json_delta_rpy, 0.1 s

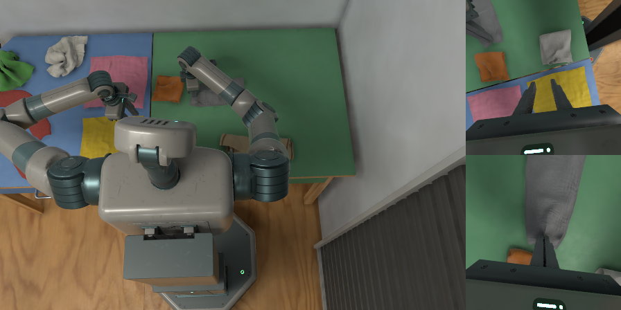R 611 -12 839, 0 2 -100, -100 -9 0, 2. L 442 207 962, -2 -18 -98, -99 13 -1, 40. Base. Camera -215 -135 2357, 34 -2 -94, -3 -100 1

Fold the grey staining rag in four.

{"right": {"position": {"x": 0.0, "y": -5.1, "z": 5.4}, "rotation": {"roll": 2.1, "pitch": 0.2, "yaw": 0.0}, "grip": 0.01}}
